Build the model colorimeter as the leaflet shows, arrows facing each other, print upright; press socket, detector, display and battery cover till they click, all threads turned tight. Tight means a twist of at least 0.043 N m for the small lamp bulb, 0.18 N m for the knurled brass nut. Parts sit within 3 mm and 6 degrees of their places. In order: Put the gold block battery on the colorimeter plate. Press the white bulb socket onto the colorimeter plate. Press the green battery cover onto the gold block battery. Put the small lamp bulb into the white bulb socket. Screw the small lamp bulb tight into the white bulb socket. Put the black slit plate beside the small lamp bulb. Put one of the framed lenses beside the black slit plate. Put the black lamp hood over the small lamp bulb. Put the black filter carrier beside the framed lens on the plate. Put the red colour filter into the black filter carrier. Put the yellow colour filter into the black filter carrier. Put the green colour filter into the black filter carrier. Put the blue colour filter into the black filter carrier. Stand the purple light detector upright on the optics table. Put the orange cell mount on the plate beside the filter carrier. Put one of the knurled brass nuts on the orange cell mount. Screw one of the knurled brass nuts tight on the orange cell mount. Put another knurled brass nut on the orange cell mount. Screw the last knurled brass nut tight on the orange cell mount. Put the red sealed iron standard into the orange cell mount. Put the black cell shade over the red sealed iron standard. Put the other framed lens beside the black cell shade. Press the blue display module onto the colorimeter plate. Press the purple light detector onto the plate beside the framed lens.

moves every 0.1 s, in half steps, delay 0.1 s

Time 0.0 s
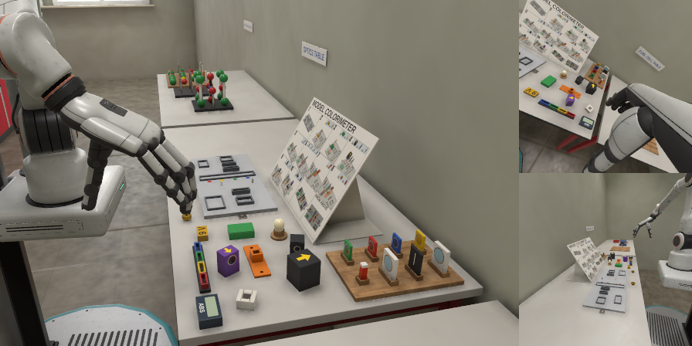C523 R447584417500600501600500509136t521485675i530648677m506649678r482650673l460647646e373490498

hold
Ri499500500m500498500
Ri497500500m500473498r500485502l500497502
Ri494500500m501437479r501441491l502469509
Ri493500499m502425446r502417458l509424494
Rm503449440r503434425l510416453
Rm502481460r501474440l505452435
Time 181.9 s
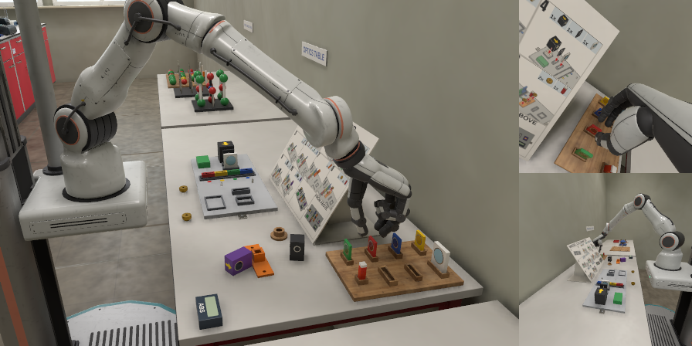C523 R562624460499600500598501521022t521545677i534588678m509588678r486557594l470556584e446514486

hold
hold
hold
R498498504
hold
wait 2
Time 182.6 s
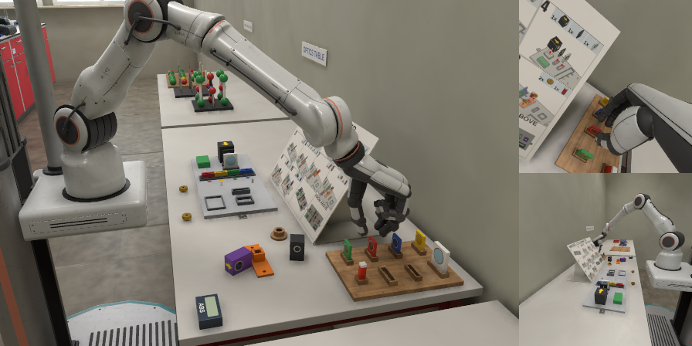C523 R562624461500600500598500521022t521545677i534588678m509588678r486557594l470556584e446514486

R500506502
R502516504
R504524506
R504526506
R502524506
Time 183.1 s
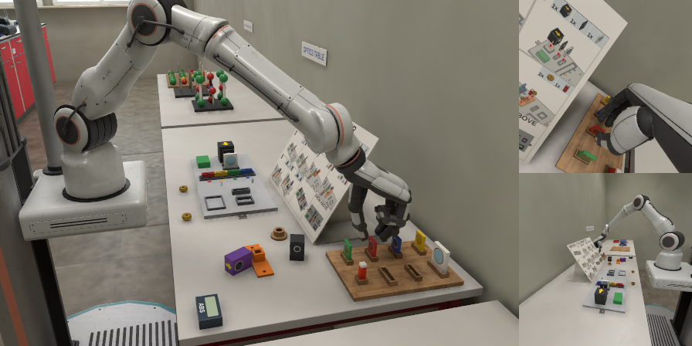C523 R563628461500600500598500521022t521545677i534588678m509588678r486557594l470556584e447516486

R500520502t500503500i500498500m500497500
R498512502t500504500i500496500m500496500
R498506500m500496500
Rt500504499i500499500m500498499
Rt500501500i500499500m500499500
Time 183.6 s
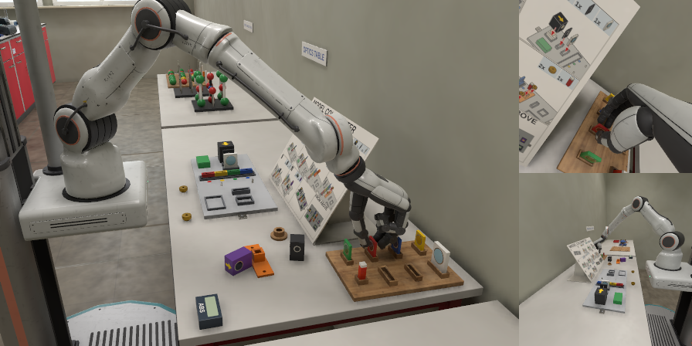C523 R563633462500600500598500521014t522549677i534584678m509584678r486557594l470556584e449518486

R498498502
Rt500503500i500496500m500496500
Rt500505500i500496500m500495500
Ri500496500m500495500
Rt500504500i500496500m500495500
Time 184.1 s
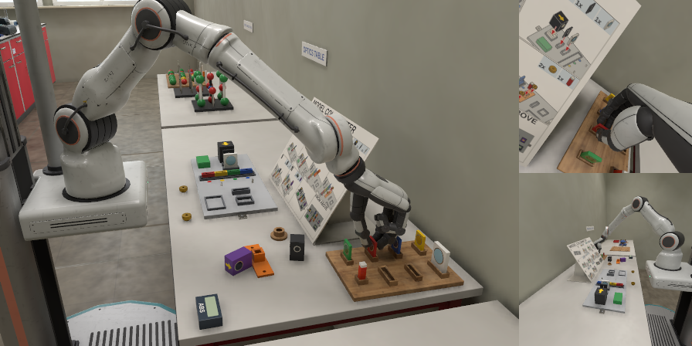C523 R563633462500600500598500521006t522553677i534581678m509579678r486557594l470556584e449518486

Rt499500500i500496500m500498500
Rt500502499i499500500
Rt500509497i499498499m499497498r500500498l500500499
Rt501516495i499496498m499494497r500500496l500500496
Rt502518494i499492497m499492496r500500496l501501496
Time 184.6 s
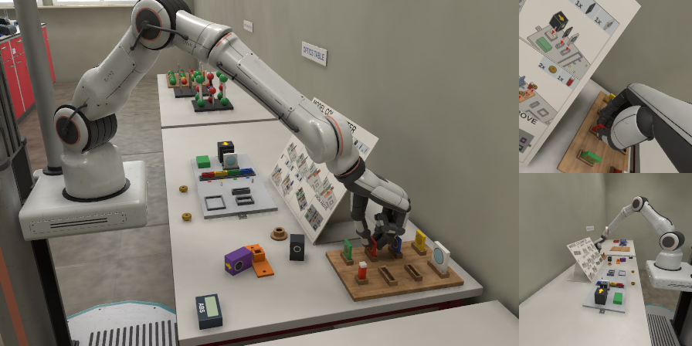C523 R563633462500600500598500521002t521555676i533579678m509578678r486557592l470556583e449518486

Rr500500496l501501496
Rm499491496r500500496l501501496
R498496500r500501496
R498492500i498492497r500501496l500501497
R498488500r500501496l500501497
